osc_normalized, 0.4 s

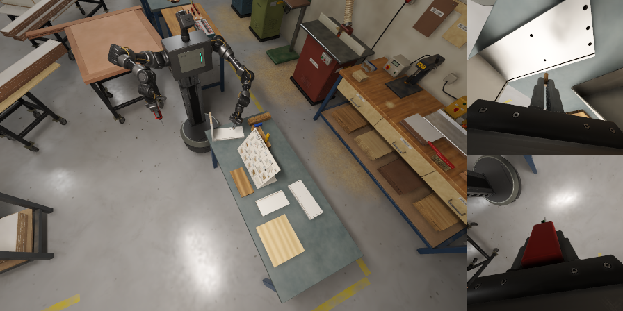R 505 -421 497, -1 1 -100, 99 -15 -1, 42. L 619 140 123, 15 -31 -94, 85 53 -4, 6. Base. Camera 1546 -411 1575, -41 25 -88, 47 88 4

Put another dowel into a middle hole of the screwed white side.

[0.000, 0.000, 0.000, 0.000, 0.000, 0.000, 0.41, 0.060, -0.112, -0.289, 0.017, -0.027, -0.101, 1.00, 0.000, 0.000, 0.000]
